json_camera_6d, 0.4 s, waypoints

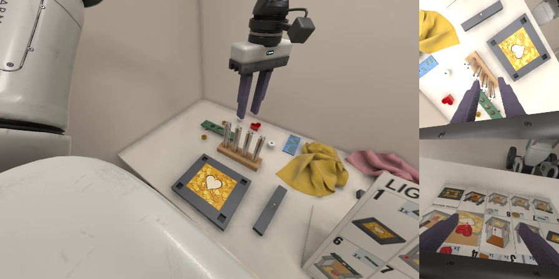R 463 241 144, 0 71 71, -81 -42 42, 128. L 110 -81 400, 0 71 71, -89 32 -32, 38. Base. Head 36 45. Camera 490, 0 -71 -71
{"right": {"position": [0.463, 0.241, 0.144], "rotation": [-0.589, 0.572, -0.570, -0.808, -0.418, 0.416], "gripper": 0.128}, "left": {"position": [0.110, -0.081, 0.400], "rotation": [0.449, 0.631, -0.633, -0.894, 0.319, -0.316], "gripper": 0.038}, "base": [0.000, 0.000, 0.000], "head": [0.629, 0.786]}

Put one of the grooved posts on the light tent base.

{"right": {"position": [0.463, 0.241, 0.145], "rotation": [-0.590, 0.572, -0.570, -0.808, -0.417, 0.417], "gripper": 0.128}, "left": {"position": [0.073, -0.084, 0.515], "rotation": [0.810, 0.416, -0.414, -0.587, 0.573, -0.572], "gripper": 0.038}, "base": [0.000, 0.000, 0.000], "head": [0.626, 0.785]}
